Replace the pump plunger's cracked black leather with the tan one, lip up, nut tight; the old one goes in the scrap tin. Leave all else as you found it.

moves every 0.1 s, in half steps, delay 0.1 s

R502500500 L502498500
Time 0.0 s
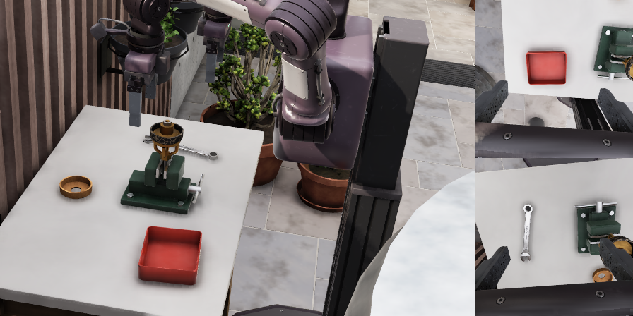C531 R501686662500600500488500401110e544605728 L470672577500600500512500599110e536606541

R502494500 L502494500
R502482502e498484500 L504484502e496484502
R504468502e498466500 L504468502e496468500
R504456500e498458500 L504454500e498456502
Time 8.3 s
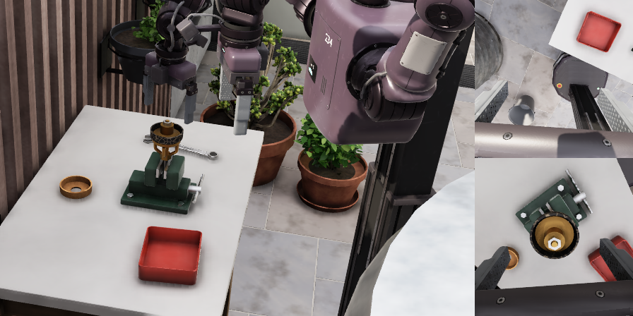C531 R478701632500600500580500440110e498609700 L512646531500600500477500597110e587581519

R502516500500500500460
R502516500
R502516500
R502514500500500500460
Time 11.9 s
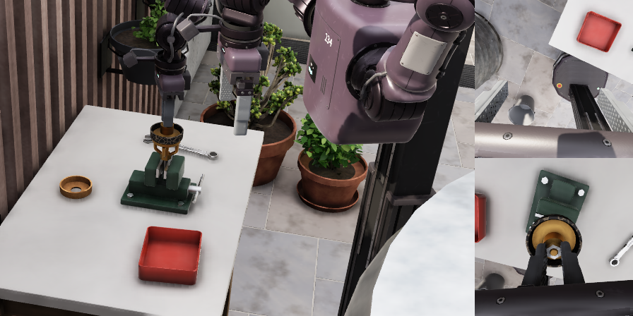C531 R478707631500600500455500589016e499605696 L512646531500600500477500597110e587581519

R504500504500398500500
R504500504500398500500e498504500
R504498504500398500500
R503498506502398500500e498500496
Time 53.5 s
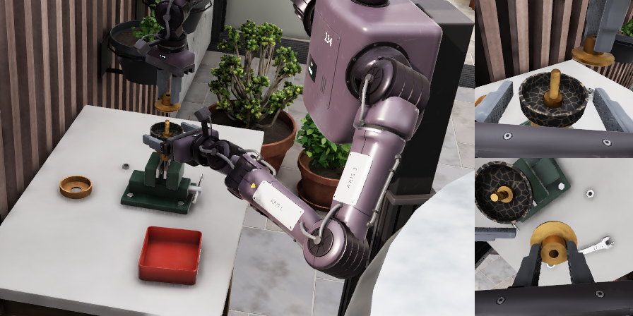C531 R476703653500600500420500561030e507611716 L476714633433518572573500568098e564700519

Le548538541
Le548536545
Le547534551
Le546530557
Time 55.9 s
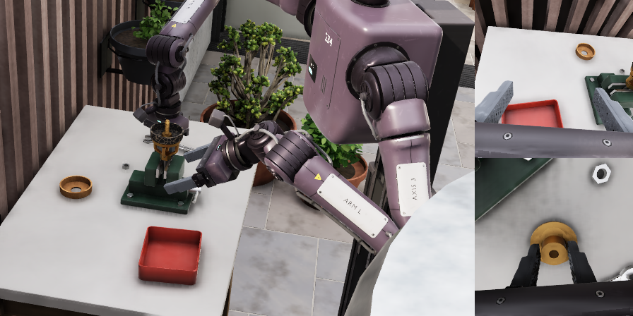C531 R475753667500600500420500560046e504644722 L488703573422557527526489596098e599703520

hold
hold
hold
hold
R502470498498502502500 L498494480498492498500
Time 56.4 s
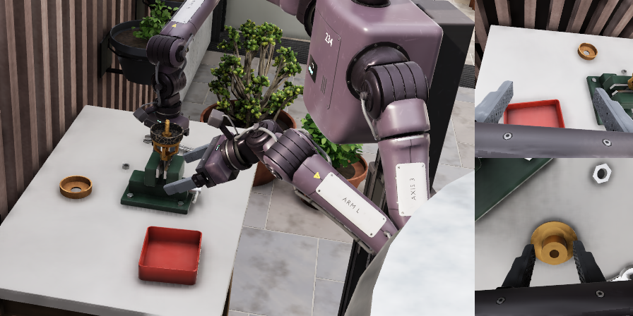C531 R475753667500600500420500560046e504644722 L488703573423557527525489596098e598703520

R502438496498506504540 L490490457496484496500
R501418494497508506540 L486486438494480495500
R501410490495510506540 L483486428495476493500
R504404482495510506540 L478484421495470493500e442468456
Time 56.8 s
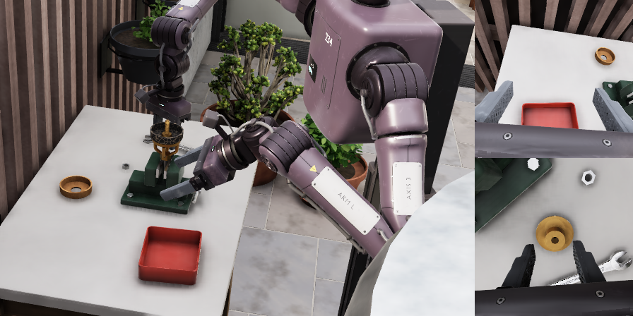C531 R475736666496600497424499565046e509639728 L485700560422561513510491599098e590700514

R503400474495510506540 L475480413494468495500e447440434
R504400464493512505540e502466498 L473480409494466497500e457422427
R507404454493512505529e495450487 L474480407494466499500e464418440
R508412443493510505500e483438472 L474478407492466501500e469424450
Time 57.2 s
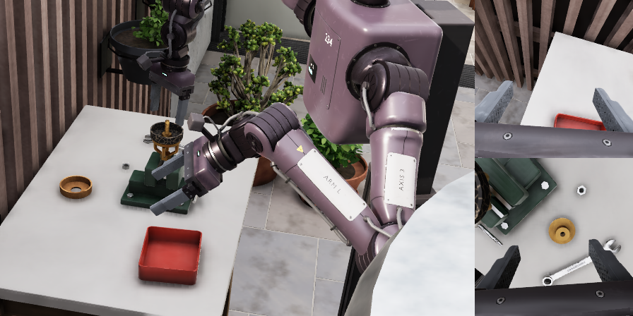C531 R475714658491599493430499571095e511631728 L478696540423563491485496599098e581684500

R509424431493510505500e476432457 L473478409492466503500e474432463
R509446414493512505500e466438442 L473478409493466507500e482450478
R510468409493510505500e457456433 L473476411493466509500e483478490
R511500417493510505500e456480437 L477476415493470509500e486496499
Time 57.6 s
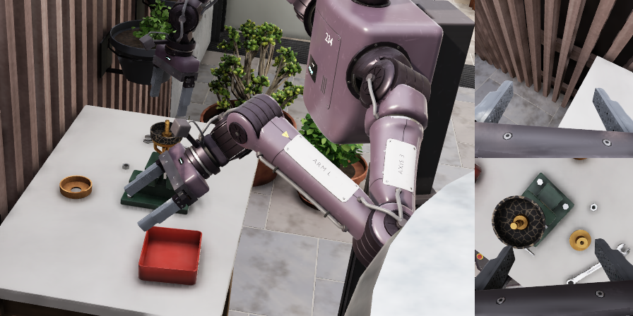C531 R477702643486599490436499577098e507620721 L472692522425559469462500593098e578674494

R509530435494508503500 L480478421493472509500e494498497
R506546466496504502500 L485480432493476511500e506498499
R503548492 L490480445493480511500e510498497
R502540502 L494484457493484509500e508492497
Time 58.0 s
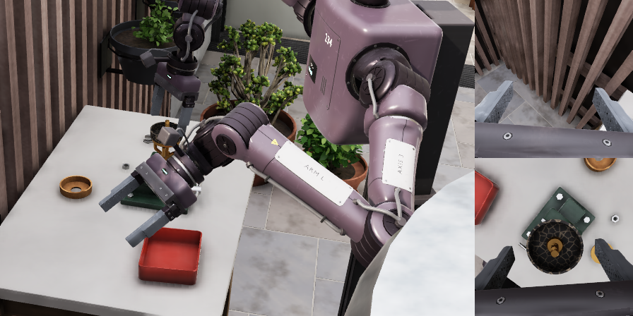C531 R478711631484598488440500580098e498620709 L467687503429550450443500582098e578673494

R502528504500500500471e490524499 L497486468495488508500e507488495
R502514502 L500492484e504492496
R502504502 Le500498500
R502500502 L502496502
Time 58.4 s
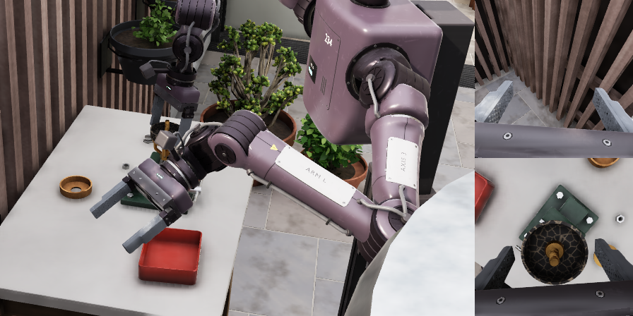C531 R478715631484598488440500580098e497623709 L466686499431547446438500579098e579671493

hold
hold
hold
hold
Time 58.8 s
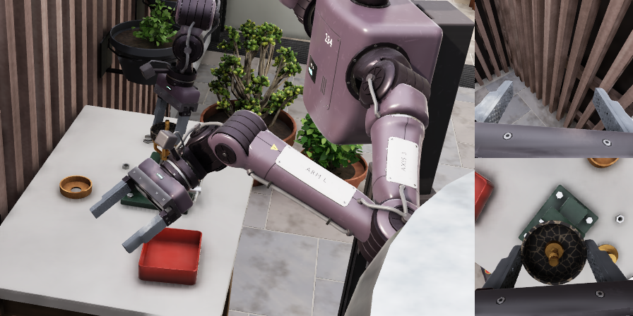C531 R478715631484598488440500580073e497623709 L466686499430547446438500579098e579671493

hold
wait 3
L504496504
hold
hold
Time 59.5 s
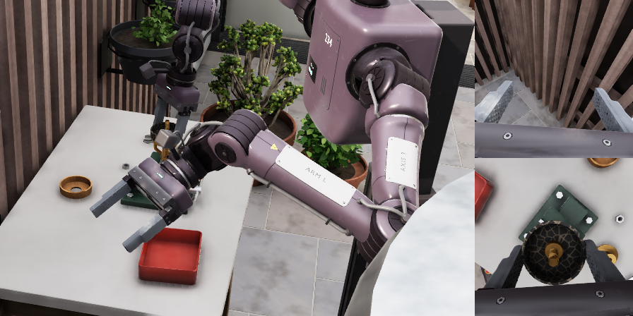C531 R478715631484598488440500580072e497623709 L466686499430547446438500579098e579671493

hold
R502478500
R502456502
R502440502
R504434496
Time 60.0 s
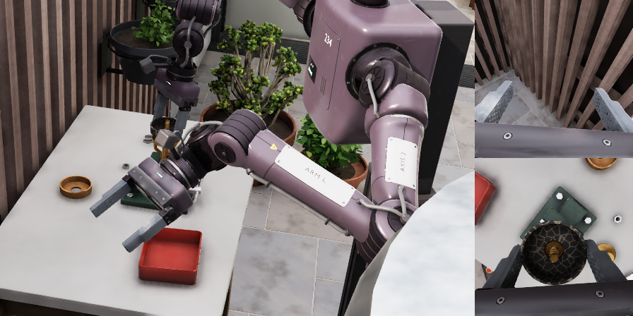C531 R478710631484598488439500580074e498621709 L466686499430547446438500579098e579671493

R507440469e497464474
R513456437500500500500e487448436
R515488413e475460411
R516518403e467486398
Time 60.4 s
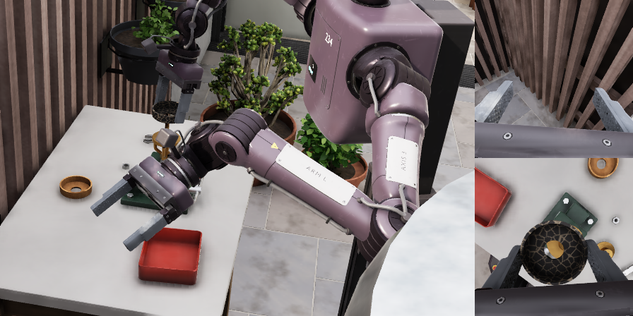C531 R479697621484598488440500580075e496611698 L466685499430547446438500579098e579671493

R518538403
R518548407
R517554413
R517558417
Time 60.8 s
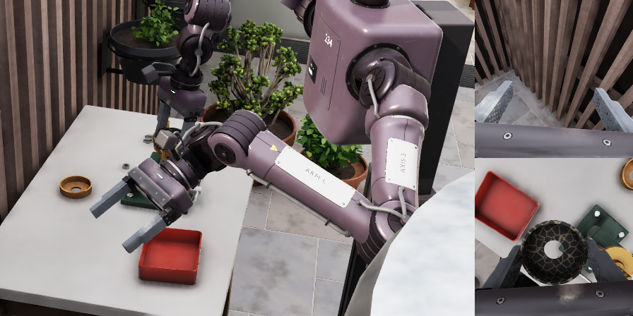C531 R483707599484598488439500580075e490614674 L466686499430547446438500579098e579671493

R516564421
R514568425
R511574431
R510576441
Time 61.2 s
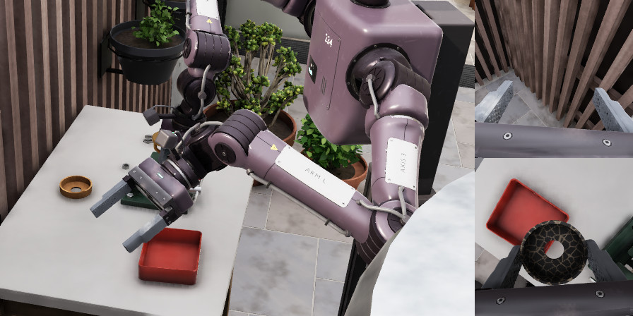C531 R486722581484598488440500580075e488625654 L466686499430547446438500579098e579671493

R509574455
R507566471
R504556484
R503546494
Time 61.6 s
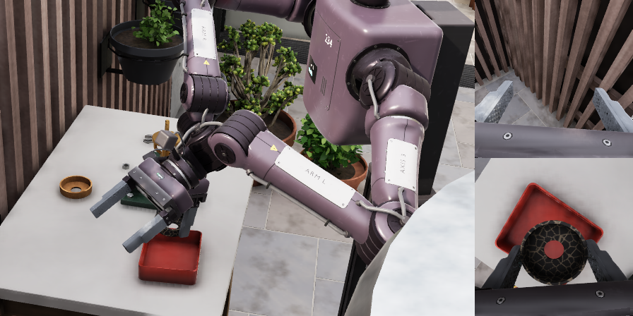C531 R488738571484598488440500580075e490635644 L466686499430547446438500579098e579672493

R502524498
R502506502
hold
hold
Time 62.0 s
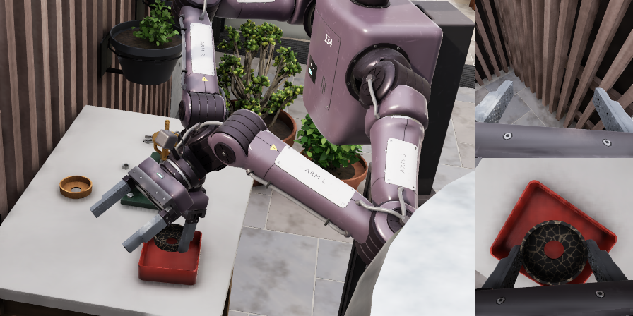C531 R488743571484598488439500580075e490637643 L466686499430547446438500579098e579672493

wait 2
R500498504
hold
R502498504
hold
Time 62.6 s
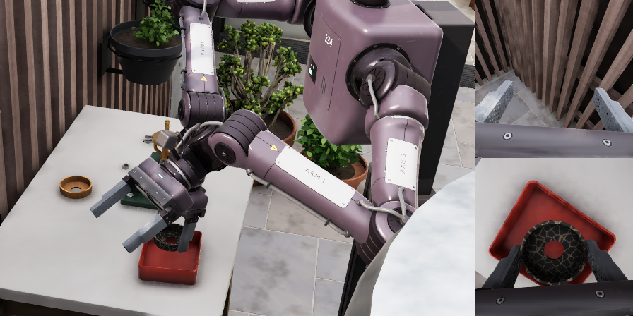C531 R487743571484598488439500580075e490637643 L466686499430547446438500579098e579671493

hold
R502520500
R502542498
R504544498
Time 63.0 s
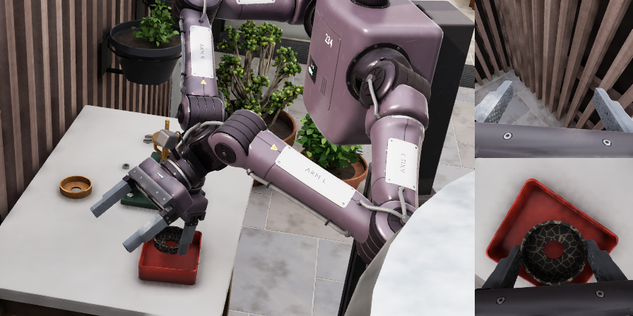C531 R488747571484598488440500580075e490640642 L466686499430547446438500579098e579672493

R502536500
R502526500
R502520502500500502510
R502510502
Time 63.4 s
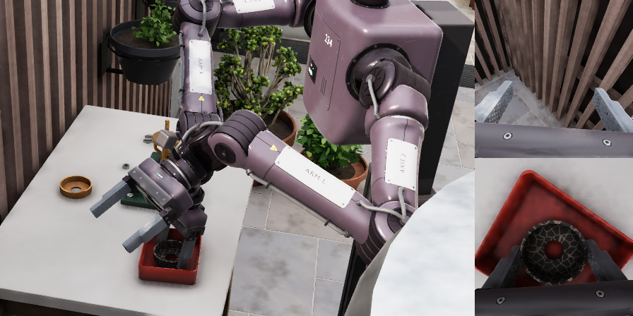C531 R488754570484598488439500580075e491644641 L466686499430547446438500579098e579672493

hold
R502500502
hold
hold
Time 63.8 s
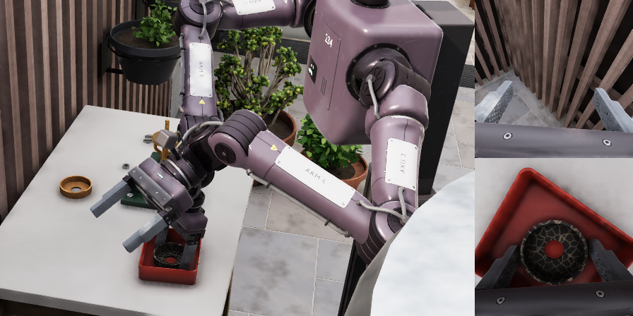C531 R488755570483598488440499580085e491645640 L466686499430547446438500579098e579672493

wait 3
R502462502
R497430506500498498513
R477430526504488498500
R457444546506478499500
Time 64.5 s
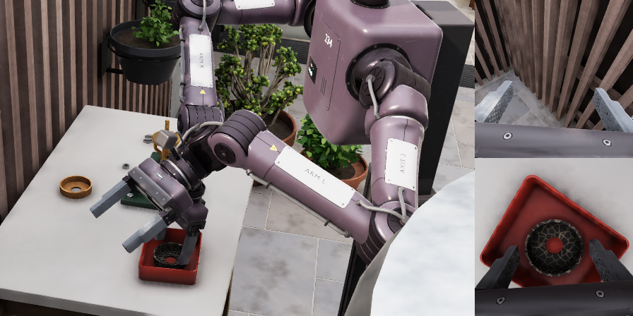C531 R487745571484598488438500578085e489638644 L466686499430547446438500579098e579671493

R441460560506472499500
R432476569508472497500
R428484573508472497500e493470544
R428488571508470497500
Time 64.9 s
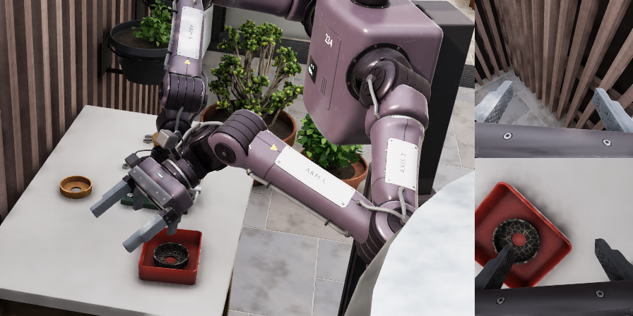C531 R473738585488599491423497564098e487629656 L466686499430547446439500579098e579671493

R430492573508470497500
R430496573506470497500e494500538
R426500575506470499500e494510540
R426504575506472497500e493524531
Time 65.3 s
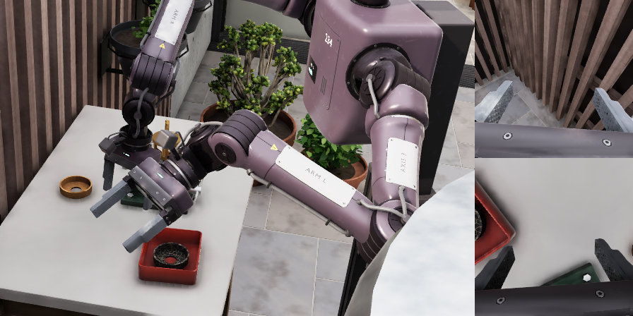C531 R459737598492599493411496546098e486627663 L466686499430547446438500579098e579671493

R428504573506472497500e493530525
R430508573506470497500e495532514
R432514571504470496500e495536506
R437516566504472496500e496536496
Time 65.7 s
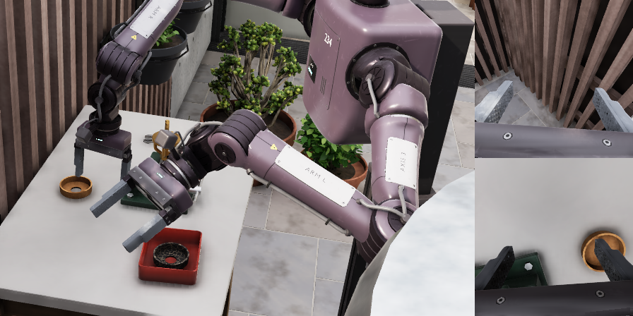C531 R442738615496600497403497525098e485633670 L466686499430547446438500579098e579671493

R443520560504476496500e496538485
R453522549504478498500e496540477
R468526535502482498500e499540474
R482528522502486498500e503542470
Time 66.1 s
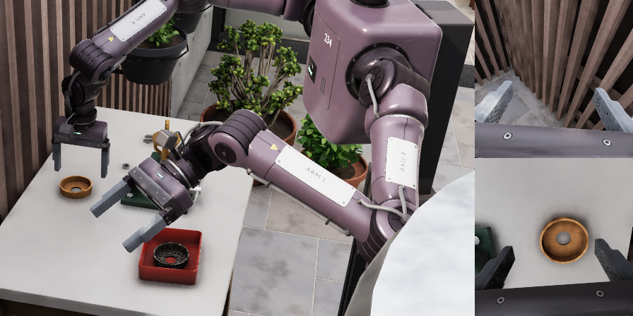C531 R428743627499600499400499506098e484640669 L466686499430547446438500579098e579671493

R493518511e502530478
hold
hold
hold
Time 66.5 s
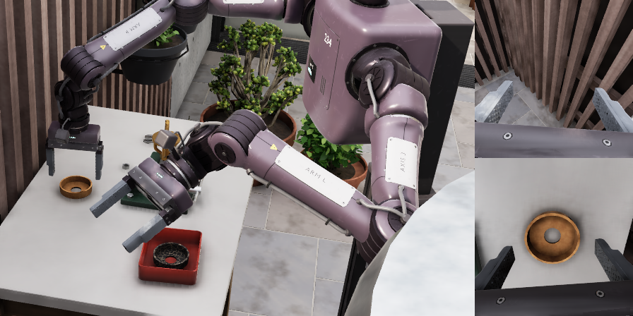C531 R426747630500600500400500500098e484645666 L466686499430547446438500579098e579671493

hold
hold
R504500504
R506500505
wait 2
